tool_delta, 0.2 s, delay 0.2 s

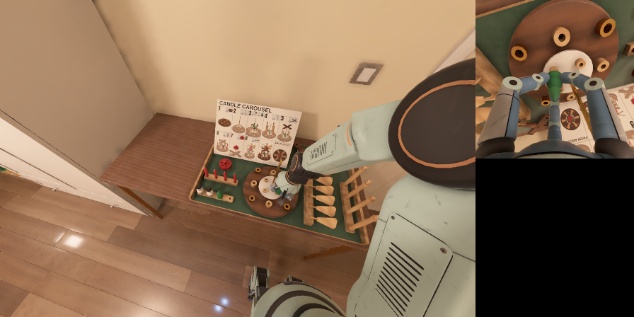R 185 643 302, -8 99 15, -52 -17 83, 20, tips 0 -18 145, 15 9 146, -16 9 146. Base. Camera 744, 0 81 59, 100 0 0

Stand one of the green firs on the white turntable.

R499500507500500500485t500504498i494497497m506497497 B500500500
